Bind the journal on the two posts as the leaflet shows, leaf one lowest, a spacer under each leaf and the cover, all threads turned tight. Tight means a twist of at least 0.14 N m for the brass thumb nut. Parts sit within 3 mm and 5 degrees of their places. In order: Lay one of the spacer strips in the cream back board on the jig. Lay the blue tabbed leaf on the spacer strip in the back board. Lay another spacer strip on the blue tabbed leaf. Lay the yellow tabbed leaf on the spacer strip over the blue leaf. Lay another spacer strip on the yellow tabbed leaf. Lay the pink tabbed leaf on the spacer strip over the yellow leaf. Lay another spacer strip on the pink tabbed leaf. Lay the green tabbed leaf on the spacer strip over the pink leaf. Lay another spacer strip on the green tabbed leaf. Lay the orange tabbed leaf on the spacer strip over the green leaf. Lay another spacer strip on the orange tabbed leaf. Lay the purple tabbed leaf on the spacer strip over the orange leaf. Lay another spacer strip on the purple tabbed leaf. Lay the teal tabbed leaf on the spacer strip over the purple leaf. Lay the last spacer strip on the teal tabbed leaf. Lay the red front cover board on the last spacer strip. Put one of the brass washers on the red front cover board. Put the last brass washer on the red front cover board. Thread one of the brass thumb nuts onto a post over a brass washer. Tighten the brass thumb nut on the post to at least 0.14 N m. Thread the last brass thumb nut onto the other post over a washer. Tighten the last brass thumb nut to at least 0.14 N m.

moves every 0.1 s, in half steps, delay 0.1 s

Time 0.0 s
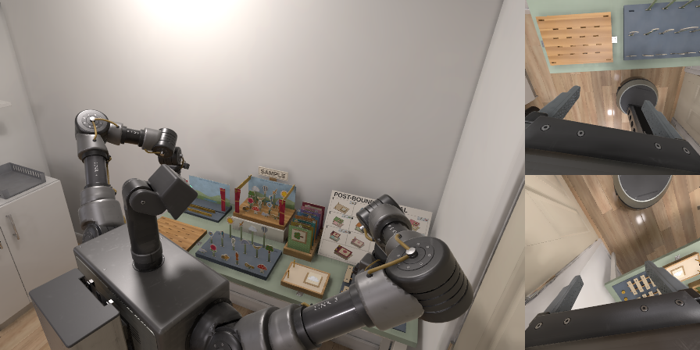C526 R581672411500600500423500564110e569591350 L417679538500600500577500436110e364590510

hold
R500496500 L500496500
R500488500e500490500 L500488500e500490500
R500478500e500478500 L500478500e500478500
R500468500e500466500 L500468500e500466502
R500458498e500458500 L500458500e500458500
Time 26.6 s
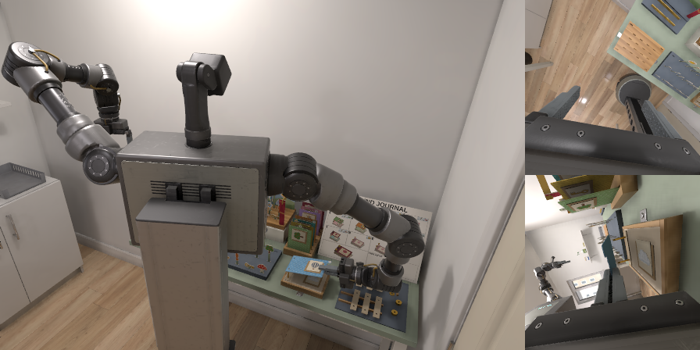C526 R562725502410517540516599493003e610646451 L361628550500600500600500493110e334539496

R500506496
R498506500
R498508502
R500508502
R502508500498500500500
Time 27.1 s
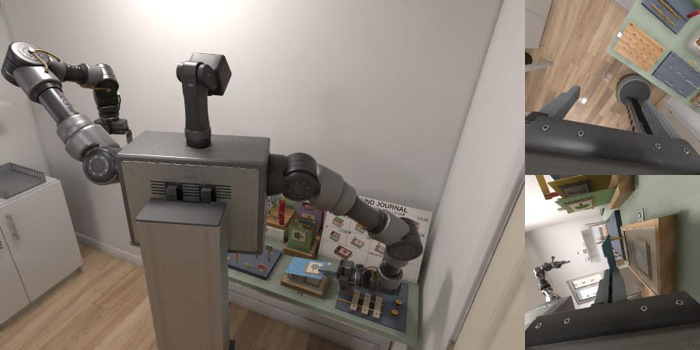C526 R562726501410517541515599494003e608648450 L361628550500600500600500493110e334539496

hold
hold
hold
hold
hold
R498504500498500494500
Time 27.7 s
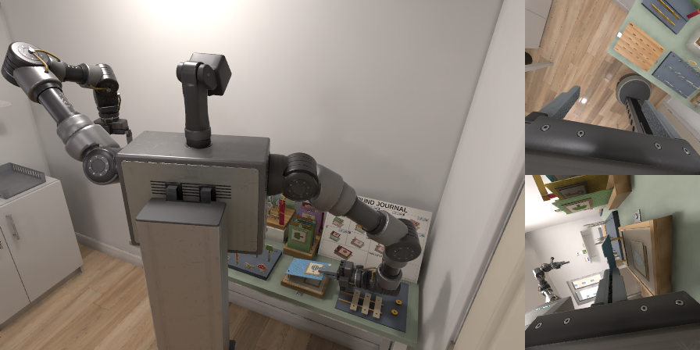C526 R562728501410517540515599493003e608649451 L361628550500600500600500493110e334539496

R496510502496500490500
R496512502494500488500
R498514502494500486500
R498512500494500488500
R498508498496500492500
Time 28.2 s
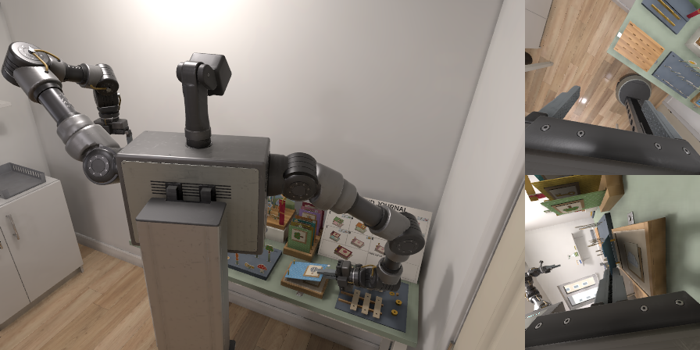C526 R561730502412527540525596490003e610645453 L361628550500600500600500493110e334539496

hold
hold
hold
R500500500500500500540
R500500500500500500540
R500500500500500500540
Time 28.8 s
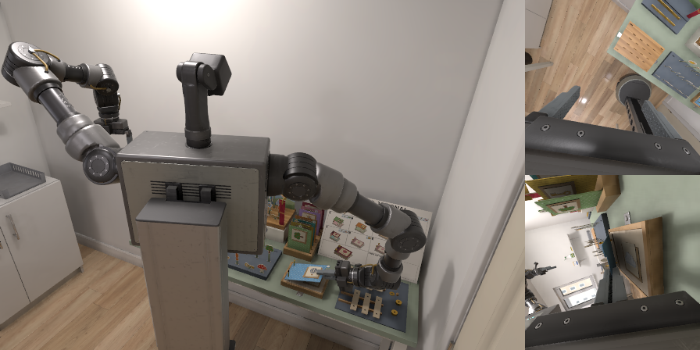C526 R561731501413529539527596488008e611643454 L361628550500600500600500493110e334539496

R500500500500500500533
hold
hold
hold
R510498496
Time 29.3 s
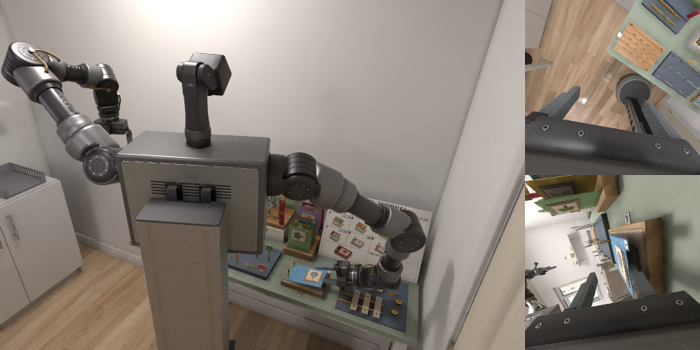C526 R561731501413529539527596488056e611643454 L361628550500600500600500493110e334539496

R526498489500500500474
R543498481498500498500
R549500476496500494500
R547500477491500480500
R543502477483500461500
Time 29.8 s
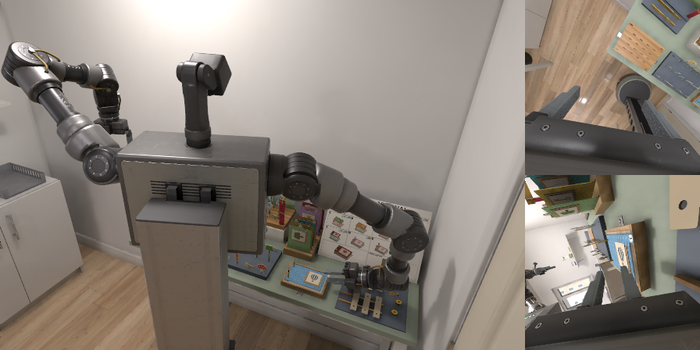C526 R570731498414533539530594486030e612642452 L361628550500600500600500493110e334539496

R541502477478500449500
R541502471474500443500
R543504469472498441500
R545506467472498441500
R547510469472498441500
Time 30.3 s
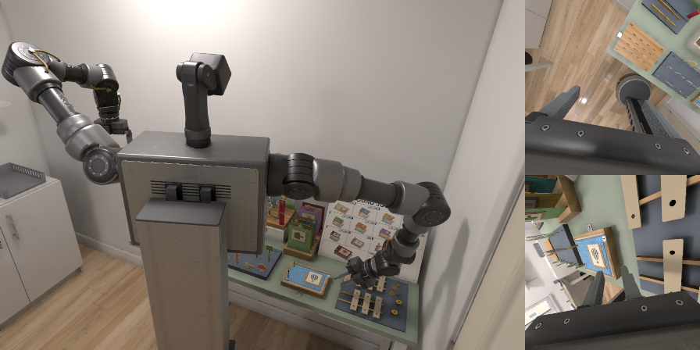C526 R581732491440575528569566469030e620619452 L361628550500600500600500493110e334539496

R547514471474498441500
R547516473474498443500
R547514473472500443500
R541510477476500449500
R530508485483500461500
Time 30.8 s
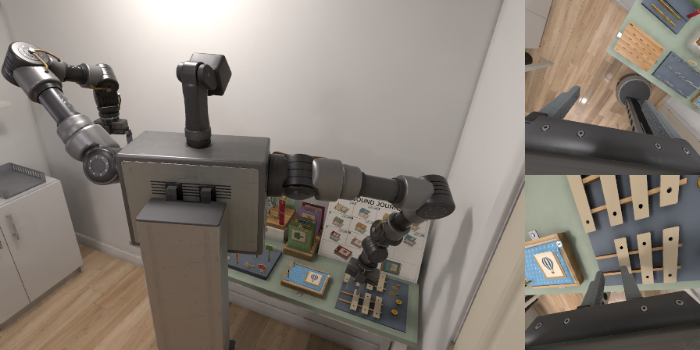C526 R593735483486599506591516460030e622612451 L361628550500600500600500493110e334539496

R518506491491500478500
R508504496496502490500
hold
hold
hold
R498516502
